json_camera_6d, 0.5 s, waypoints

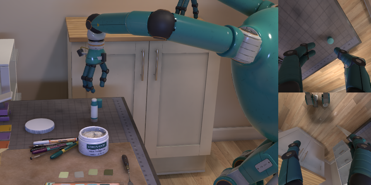R 194 -300 1868, -4 93 36, -56 28 -78, 126, tips 0 -75 146, 12 74 147, -12 74 147. L -159 -25 1724, -3 93 36, 56 -28 78, 49, tips 0 34 146, 12 -32 147, -12 -32 147. Camera 1465, 4 -93 -36
{"right": {"position": [0.194, -0.300, 1.868], "rotation": [0.827, 0.235, -0.511, -0.561, 0.281, -0.779], "gripper": 0.126, "thumb": [0.000, -0.075, 0.146], "index": [0.012, 0.074, 0.147], "middle": [-0.012, 0.074, 0.147]}, "left": {"position": [-0.159, -0.025, 1.724], "rotation": [-0.827, -0.226, 0.515, 0.561, -0.283, 0.778], "gripper": 0.049, "thumb": [0.000, 0.034, 0.146], "index": [0.012, -0.032, 0.147], "middle": [-0.012, -0.032, 0.147]}}

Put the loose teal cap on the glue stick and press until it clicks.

{"right": {"position": [0.194, -0.300, 1.868], "rotation": [0.827, 0.235, -0.511, -0.561, 0.281, -0.779], "gripper": 0.126, "thumb": [0.000, -0.075, 0.146], "index": [0.012, 0.074, 0.147], "middle": [-0.012, 0.074, 0.147]}, "left": {"position": [-0.151, 0.005, 1.759], "rotation": [-0.827, -0.227, 0.514, 0.561, -0.283, 0.778], "gripper": 0.031, "thumb": [0.000, 0.020, 0.143], "index": [0.012, -0.021, 0.145], "middle": [-0.012, -0.021, 0.145]}}
